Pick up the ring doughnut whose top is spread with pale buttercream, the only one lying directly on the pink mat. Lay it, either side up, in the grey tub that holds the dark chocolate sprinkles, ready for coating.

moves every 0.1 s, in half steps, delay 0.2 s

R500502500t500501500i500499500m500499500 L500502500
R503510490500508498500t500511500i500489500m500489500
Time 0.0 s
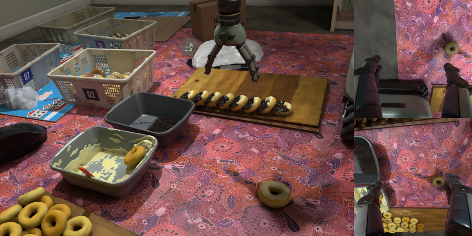C532 R526602470500600500588500453126t500425646i512574647m488574647e549539478 L605598380500600500412500547126t500575645i512426647m488426647e624535395

R510520473501518496500t500509503i500493502m500493502
R514532458501532492500t500503499i500497499m500497499
R517536450499540490500t500501499i500498499m500498499
R517536450499544490500t500500498i500498499m500498499
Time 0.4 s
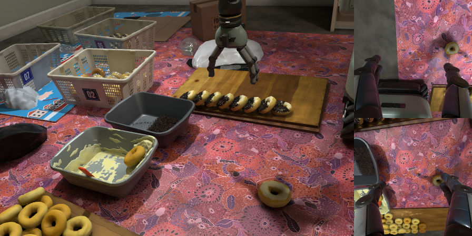C532 R528605466503600500582498442116t500433647i512566647m488566647e549541475 L605598380500600500412500547126t500575645i512426647m488426647e624535395

R517534454499544490500t500502499i500497499m500497499
R518532456501544490500t500508502i500493501m500493501
R516530458502544488500t500522503i500483502m500483502
R516530460502546488500t500505501i500496501m500496501
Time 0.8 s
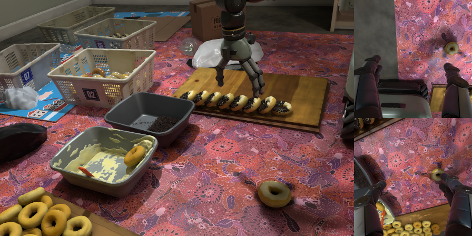C532 R531610458508600499566494425109t500436646i512562647m488562647e548546468 L605598380500600500412500547126t500575645i512426647m488426647e624535395

R514530462499546490500t500494498i500506499m500506499
R514530462499546490500
R514528462499544490500
R513526464499544490500
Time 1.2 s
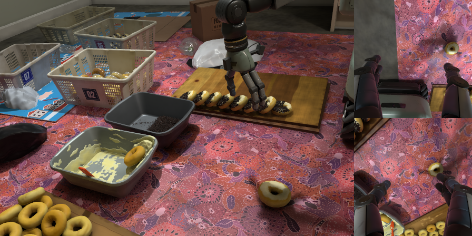C532 R534615451514599497542491410105t500438646i512561647m488561647e547551463 L605598380500600500412500547126t500575645i512426647m488426647e624535395

R513526465499544490500
R513526465499544490500
R513528464500544488500
R513526464502546488500
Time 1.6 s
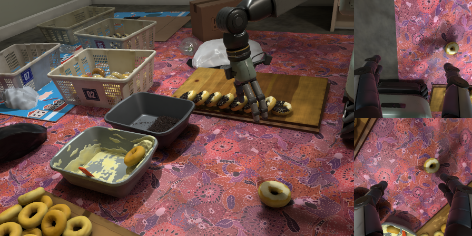C532 R536619445518598493516490402109t500436645i512563647m488563647e547555460 L605598380500600500412500547126t500575645i512426647m488426647e624535395

R513528464502546488500
R513528465501546490500
R513528465499544490500
R513526464499544490500
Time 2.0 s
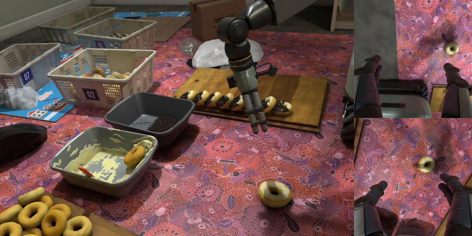C532 R539624438522597488488491401109t500436645i512563647m488563647e546559457 L605598380500600500412500547126t500575645i512426647m488426647e624535395

R514528462499544490500
R516528462499546490500
R516530462499546490500
R516530460499546490500
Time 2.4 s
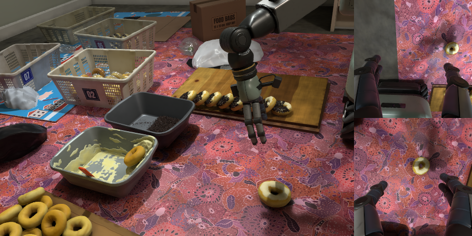C532 R541628432524595482462492408109t500436645i512563647m488563647e547564454 L605598380500600500412500547126t500575645i512426647m488426647e624535395

R518532458502544488500
R519534454502544488500
R519534452499544490500
R519534454499540492500
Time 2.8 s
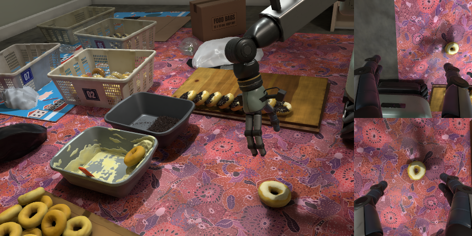C532 R545633424525594476438496422109t500436645i512563647m488563647e549568451 L605598380500600500412500547126t500575645i512426647m488426647e624535395

R518532458499534492500
R513524467501524494500
R506514483
hold
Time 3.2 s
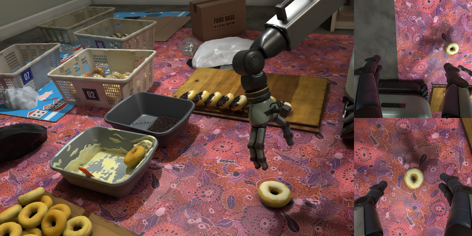C532 R547638416523593471422500437109t500436645i512563647m488563647e552573447 L605598380500600500412500547126t500575645i512426647m488426647e624535395

hold
R500502500
hold
hold
R500504500
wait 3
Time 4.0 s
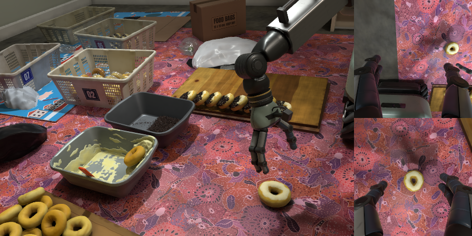C532 R548639416523593471421500439109t500436645i512563647m488563647e553574446 L605598380500600500412500547126t500575645i512426647m488426647e624535395

R498504500 L500502500
R498512500e502506500 L500512500e505510497
R500528500e504522501 L500528500e505526497
R500548500e504540499 L500548500e505546497
R500562500e504554501 L500560500e505558497
R500568500e502558498 L500566500e505562497
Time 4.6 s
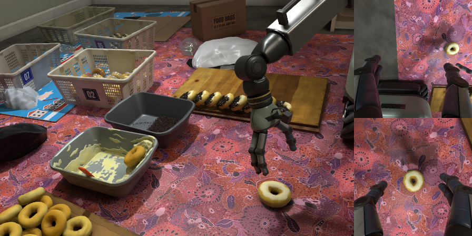C532 R548642416523593471421500439109t500436645i512563647m488563647e553578446 L605601380500600500412500547126t500575645i512426647m488426647e624539395

R500564500e504556501 L500564500e505562497
R500556500e504548501 L500556502e503554496
R500548500e504542501 L500548502e504546499
R500540500e504536501 L498540502e504540499
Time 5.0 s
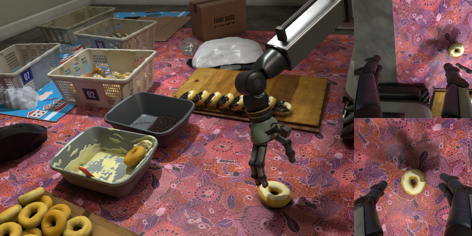C532 R548653416523593471421500439109t500436645i512563647m488563647e553589446 L605612380500600500412500547126t500575645i512426647m488426647e624550395

R500528500e504524501 L498528500e504528499
hold
hold
hold
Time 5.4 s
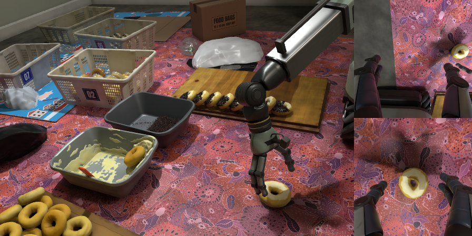C532 R548659416523593471421500439109t500436645i512563647m488563647e553594446 L605618380500600500412500547126t500575645i512426647m488426647e624555395

hold
hold
R497522504
R493542507
R493556507
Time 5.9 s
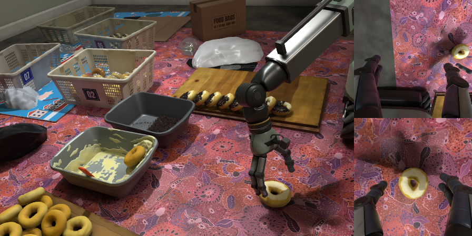C532 R548659416523593471421500439109t500436645i512563647m488563647e553594446 L605618380500600500412500547126t500575645i512426647m488426647e624555395

R495556503
R500548502
R500538500498502502500
hold
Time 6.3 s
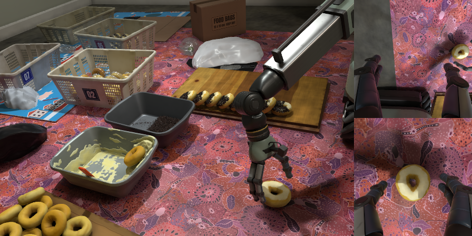C532 R547668417523593471421500439109t500436645i512563647m488563647e551602447 L605618380500600500412500547126t500575645i512426647m488426647e624555395

R500512500
R500504500500500500500
Rt500507500i500494500m500494500
Rt500513500i500488500m500488500
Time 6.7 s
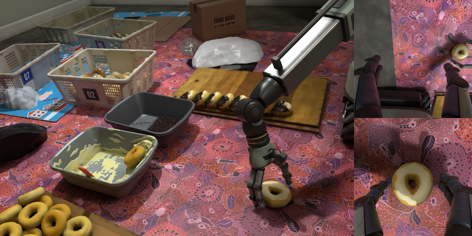C532 R547671416522593470421499439109t500436645i512563647m488563647e552605447 L605618380500600500412500547126t500575645i512426647m488426647e624555395

Rt500512500i500488500m500488500
Ri500488500m500488500
Rt500504500i500495500m500495500
Rt500503500i500495500m500495500
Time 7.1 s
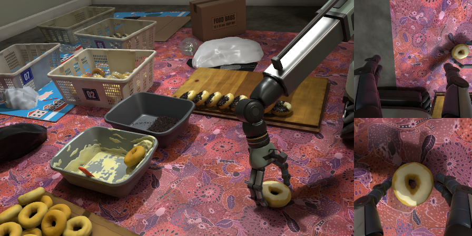C532 R547671416523593470421499439087t500448646i512552647m488552647e552605447 L605618380500600500412500547126t500575645i512426647m488426647e624555395

Rt500506500i500495500m500495500
Rt500497500i500498500m500498500
Rt500498500i500497500m500497500
Rt500499500i500497500m500497500
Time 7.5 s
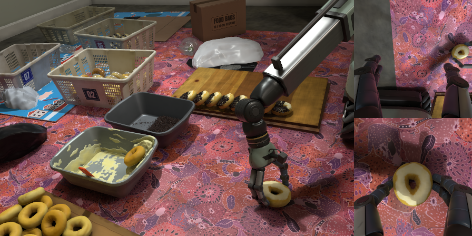C532 R547671416523593470421499439077t500452646i512546647m488546647e552605447 L605618380500600500412500547126t500575645i512426647m488426647e624555395

hold
Rt500502500i500497500m500497500
Rt500502500i500497500m500497500
hold
R500500500t500502500
R500488500t500502500i500498500m500498500
R498470502
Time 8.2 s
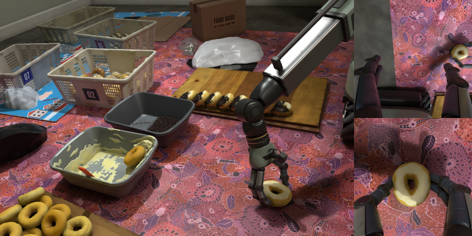C532 R547671416523593470421500439075t500451645i512542647m488543647e552604447 L605618380500600500412500547126t500575645i512426647m488426647e624555395

R495450505500508500500t500502500i500498500m500497500
R492438511500518500500i500498500
R487438518500530498500t500502500
R480444523500538498500t500502500i500498500
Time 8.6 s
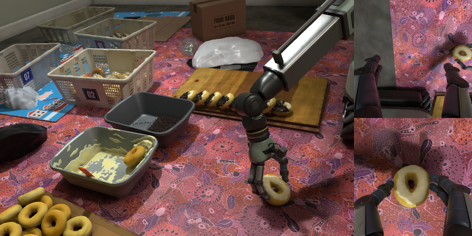C532 R546662418520593469417499444072t500452645i512540647m488541647e552598448 L605618380500600500412500547126t500575645i512426647m488426647e624555395

R474452529500538498500
R474460529500534500500m500498500
R480476523500522500500
hold
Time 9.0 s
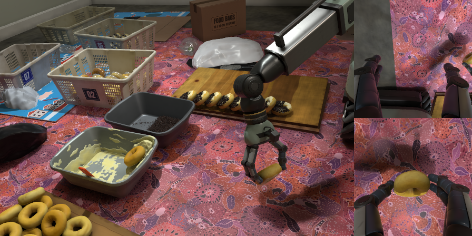C532 R542654422515593465408500461071t500452645i512539647m488541647e553590454 L605618380500600500412500547126t500575645i512426647m488426647e624555395

hold
hold
hold
hold
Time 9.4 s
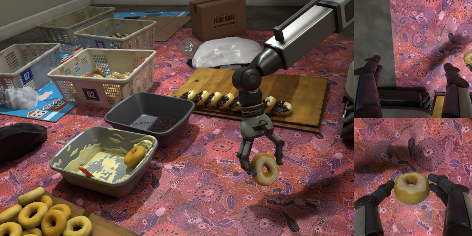C532 R541653423513593465406500466070t500452645i512539647m488541647e553588456 L605618380500600500412500547126t500575645i512426647m488426647e624555395

hold
hold
hold
hold
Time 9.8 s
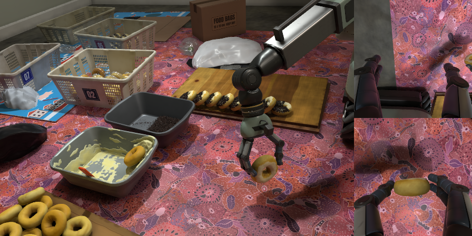C532 R541653423513593465406500466070t500452645i512539647m488541647e553588456 L605618380500600500412500547126t500575645i512426647m488426647e624555395

hold
R486494512500506500500m500498500
R474486527498514500500t500502500
R455474546496522499500i500499500
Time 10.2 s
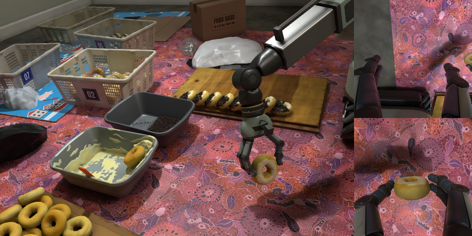C532 R540652424512593464405500467070t500452645i512539647m488540647e553588456 L605618380500600500412500547126t500575645i512426647m488426647e624555395

R445468559494528499500m500498500
R434462569494534499500t500502500
R427458576494540499500m500497500
R424456578492544499500i500499500
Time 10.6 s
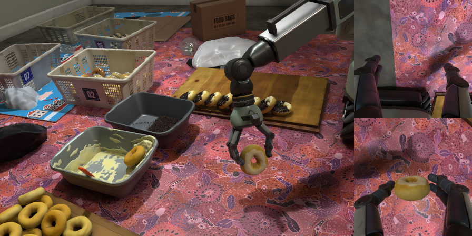C532 R530646434506591460401500484068t500454645i512538647m488540647e549584466 L605618380500600500412500547126t500575645i512426647m488426647e624555395

R426456578492544499500
R428458577492544501500
R431462575492546501500
R431468573492546503500
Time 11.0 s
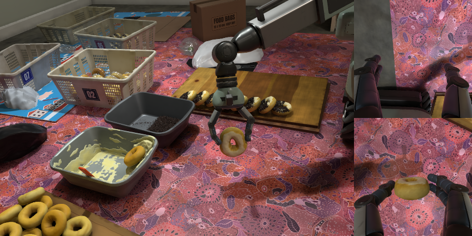C532 R519639446497590456400500507067t500454645i512538647m488539647e543579480 L605618380500600500412500547126t500575645i512426647m488426647e624555395

R431472573492546503500
R431476571493544503500
R431480571493546503500
R431486571493546505500
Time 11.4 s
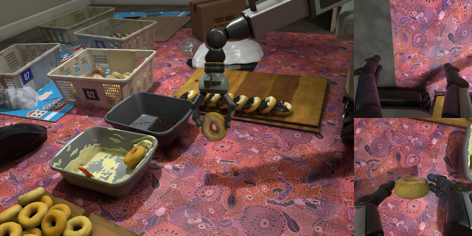C532 R506633459483587454406500534067t500454645i512538647m488539647e540575491 L605618380500600500412500547126t500575645i512426647m488426647e624555395

R433490571493546505500
R433496571493546505500
R431498571493546505500
R431502571493544507500
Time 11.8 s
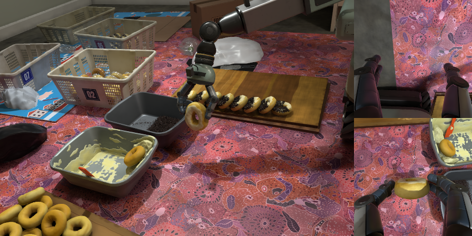C532 R494631471469585457419500559067t500454645i512538647m488539647e537574500 L605618380500600500412500547126t500575645i512426647m488426647e624555395

R429502573495544507500
R429502573495546507500
R429502573495546507500
R427504572495546507500
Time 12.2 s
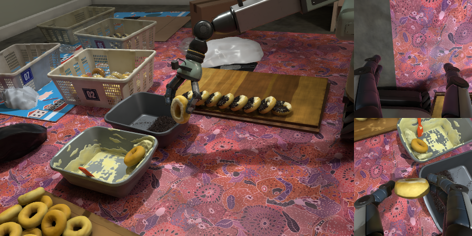C532 R482630484455582464438500578067t500454645i512538647m488539647e533576507 L605618380500600500412500547126t500575645i512426647m488426647e624555395

R427506576497546508500
R422510578497546508500
R422520578499546510500
R427542574499544510500
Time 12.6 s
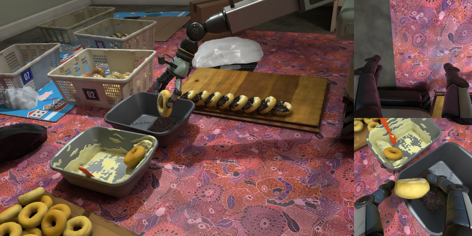C532 R469631497443579476461500592067t500454645i512538647m488539647e527578512 L605618380500600500412500547126t500575645i512426647m488426647e624555395

R434564565499544508500
R451584550499540508500
R467594532499534506500
R486594514501522504500
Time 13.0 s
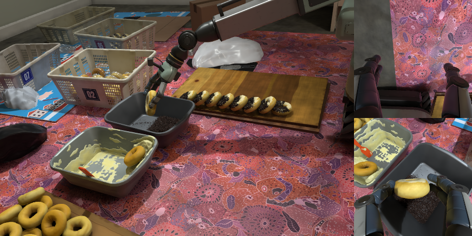C532 R456639509435576491487500599067t500454645i512538647m488539647e519587514 L605618380500600500412500547126t500575645i512426647m488426647e624555395

R495588505502512502500
R500574502
R500564500
R500550500
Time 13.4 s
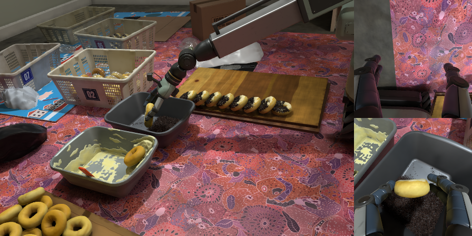C532 R454654511433574498497499600067t500454645i512538647m488539647e518601512 L605618380500600500412500547126t500575645i512426647m488426647e624555395

R502538500
R510524499499500496500
R518514501499502490500
R524508499500502484500
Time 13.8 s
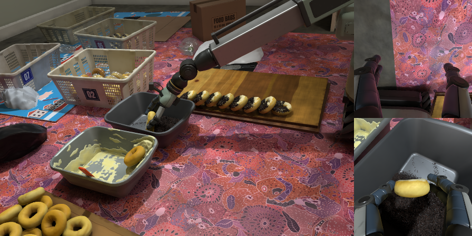C532 R455661511433575498497499600067t500454645i512538647m488539647e518607512 L605618380500600500412500547126t500575645i512426647m488426647e624555395

R529510498501500482500
R531516498501500480500
R531520498501500482500
R529524498501500482500
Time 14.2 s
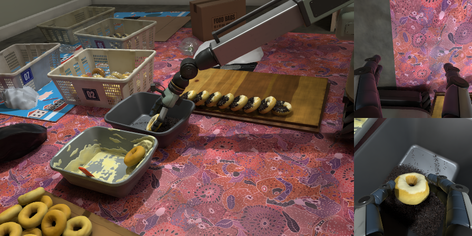C532 R460663511441581499497500600067t500454645i512538647m488539647e518605512 L605618380500600500412500547126t500575645i512426647m488426647e624555395

R525526497500500486500
R518528499500500488500
R512526500
R506518501
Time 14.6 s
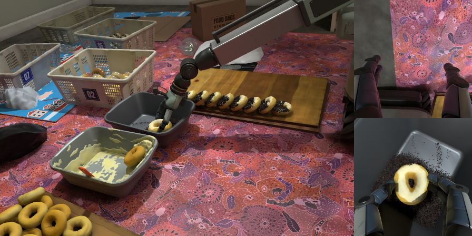C532 R465667511449586499497500600067t500454645i512538647m488539647e518606511 L605618380500600500412500547126t500575645i512426647m488426647e624555395

R502510500500500498500
hold
hold
hold
